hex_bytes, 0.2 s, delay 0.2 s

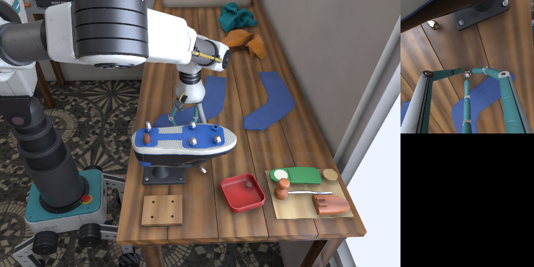R -22 685 712, 0 100 0, -66 0 75, 29, tips 0 -21 200, 18 11 200, -18 10 199. Base. Camera 710, 1 70 72, 100 -1 0

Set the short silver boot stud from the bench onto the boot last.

7FF80080C800800800D7580081A8007EC7F3800800800800800800800
